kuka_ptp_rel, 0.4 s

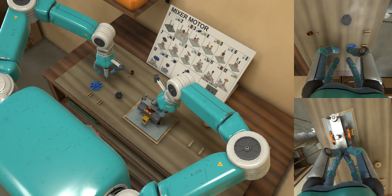R joints 107 55 -94 112 112 -60 133, 412 -98 157, 2 26 -97, 49 -84 -21, 7, tips 0 -9 122, 10 0 121, 0 11 122, -9 0 124. L joints 96 60 -88 112 -80 79 -66, 422 200 121, 1 3 -100, -72 -70 -3, 29, tips 0 21 123, 21 0 123, 0 -21 124, -21 0 123. Torso joints 437. Base. Camera -55 -352 1034, 45 31 -84, 64 -77 6

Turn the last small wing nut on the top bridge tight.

R: PTP_REL {A1 1.20, A2 -0.20, A3 -0.20, A4 0.85, A5 -0.91, A6 -0.27, A7 1.80}
R: GRIP(0.0)
L: PTP_REL {A1 0.01, A2 0.08, A3 0.00, A4 0.16, A5 -0.03, A6 -0.03, A7 0.08}
L: GRIP(28.6)
